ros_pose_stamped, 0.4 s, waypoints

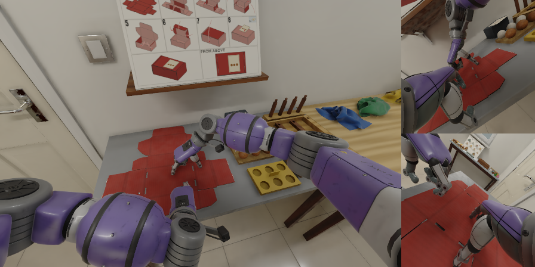R 527 -60 14, 0 1 -100, -4 100 1, 69, tips 15 -11 123, 16 101 125, 6 44 74, -10 40 66. L 380 -37 23, 20 -2 -98, -98 6 -20, 30, tips 16 -16 107, 16 -78 107, 6 -44 74, -10 -40 66. Base. Head -15 42. Camera 161 -22 531, 72 -19 -67, -26 -97 0
right_pose: {position: {x: 0.5268, y: -0.0601, z: 0.0137}, orientation: {x: -0.020, y: 1.000, z: 0.005, w: 0.002}}
right_gripper: {position: 0.0686}
right_thumb: {thumb_x: 0.0152, thumb_y: -0.0111, thumb_z: 0.1233}
right_index: {index_x: 0.0156, index_y: 0.1013, index_z: 0.1247}
right_middle: {middle_x: 0.0062, middle_y: 0.0437, middle_z: 0.0743}
right_ring: {ring_x: -0.0097, ring_y: 0.0400, ring_z: 0.0661}
left_pose: {position: {x: 0.3800, y: -0.0374, z: 0.0233}, orientation: {x: -0.681, y: 0.726, z: -0.073, w: 0.066}}
left_gripper: {position: 0.0300}
left_thumb: {thumb_x: 0.0163, thumb_y: -0.0158, thumb_z: 0.1071}
left_index: {index_x: 0.0162, index_y: -0.0781, index_z: 0.1075}
left_middle: {middle_x: 0.0061, middle_y: -0.0435, middle_z: 0.0741}
left_ring: {ring_x: -0.0097, ring_y: -0.0400, ring_z: 0.0661}
base: {forward: 0.0000, left: 0.0000, turn_left: 0.000}
head: {pan: -0.262, tilt: 0.732}

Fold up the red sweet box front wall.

right_pose: {position: {x: 0.5238, y: -0.0611, z: -0.0040}, orientation: {x: -0.025, y: 1.000, z: -0.009, w: -0.003}}
right_gripper: {position: 0.0542}
right_thumb: {thumb_x: 0.0129, thumb_y: -0.0067, thumb_z: 0.1245}
right_index: {index_x: 0.0176, index_y: 0.0921, index_z: 0.1267}
right_middle: {middle_x: 0.0063, middle_y: 0.0439, middle_z: 0.0743}
right_ring: {ring_x: -0.0096, ring_y: 0.0399, ring_z: 0.0664}
left_pose: {position: {x: 0.3816, y: -0.0370, z: 0.0224}, orientation: {x: -0.681, y: 0.726, z: -0.072, w: 0.065}}
left_gripper: {position: 0.0298}
left_thumb: {thumb_x: 0.0163, thumb_y: -0.0156, thumb_z: 0.1070}
left_index: {index_x: 0.0160, index_y: -0.0774, index_z: 0.1075}
left_middle: {middle_x: 0.0061, middle_y: -0.0435, middle_z: 0.0742}
left_ring: {ring_x: -0.0097, ring_y: -0.0399, ring_z: 0.0654}
base: {forward: 0.0001, left: 0.0001, turn_left: 0.000}
